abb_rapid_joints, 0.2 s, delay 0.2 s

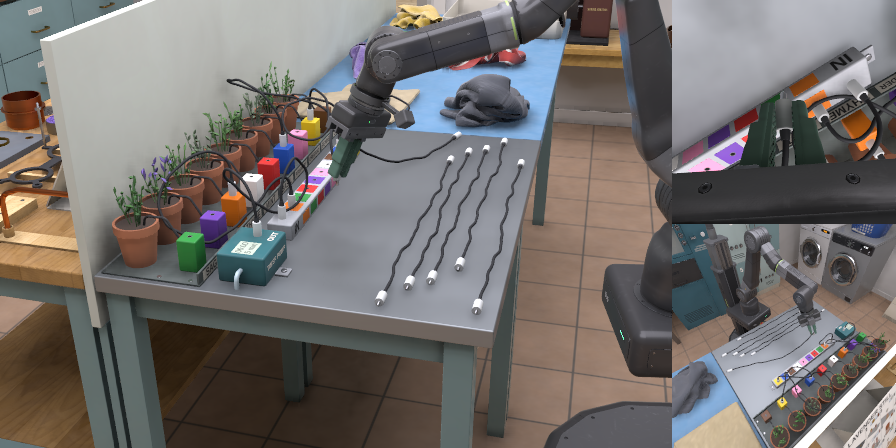R joints -2 32 74 2 51 37, 666 -42 98, 39 4 -92, 54 80 26, 12. Torso joints 281. Base. Camera 535 1300 640, 9 -90 -43, -100 -9 -3
MoveAbsJ [-1.5,31.8,73.9,2.3,51.4,37.0], vmax, fine, tool0;
g_MoveTo 12.3;
Set_torso [280.8];
Set_base [0.0,0.0,0.0];

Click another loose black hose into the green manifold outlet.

MoveAbsJ [-2.0,33.1,77.2,-7.9,39.2,30.8], vmax, fine, tool0;
g_MoveTo 0.3;
